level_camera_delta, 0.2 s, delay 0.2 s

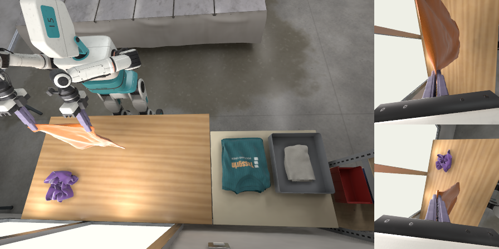R -764 764 307, 3 89 -45, -5 45 89, 3. L -525 799 306, -1 89 -45, 0 45 89, 5. Base. Camera 1316, -8 93 36, 100 8 0

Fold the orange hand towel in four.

R498542432494500500497 L500542431494500500495
